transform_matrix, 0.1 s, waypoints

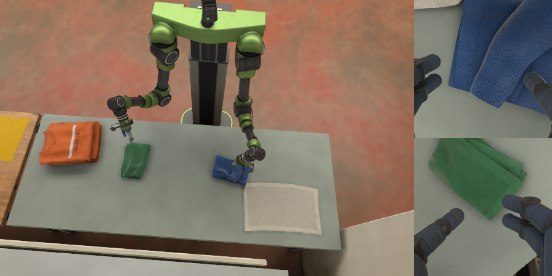R 449 -419 1019, 25 0 -97, -73 -65 -19, 40, tips 0 -29 146, 12 28 147, -12 28 147. L 513 287 867, 10 9 -99, 0 -100 -9, 90, tips 0 54 146, 12 -53 147, -12 -53 147. Base. Camera 1096 104 2599, -40 -3 -91, -12 99 2
right matrix: 0.631 -0.733 0.253 0.449 -0.758 -0.653 -0.003 -0.419 0.167 -0.190 -0.968 1.019; gripper: 0.040; thumb: 0.000 -0.029 0.146; index: 0.012 0.028 0.147; middle: -0.012 0.028 0.147
left matrix: 0.995 0.004 0.101 0.513 -0.005 -0.996 0.087 0.287 0.101 -0.087 -0.991 0.867; gripper: 0.090; thumb: 0.000 0.054 0.146; index: 0.012 -0.053 0.147; middle: -0.012 -0.053 0.147
base: 0.000 0.000 0.000

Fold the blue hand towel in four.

right matrix: 0.626 -0.738 0.252 0.452 -0.763 -0.646 0.001 -0.358 0.162 -0.193 -0.968 1.009; gripper: 0.038; index: 0.012 0.027 0.147; middle: -0.012 0.027 0.147
left matrix: 0.995 0.004 0.100 0.513 -0.005 -0.996 0.092 0.285 0.100 -0.092 -0.991 0.867; gripper: 0.089; index: 0.012 -0.052 0.147
base: 0.000 0.001 0.000
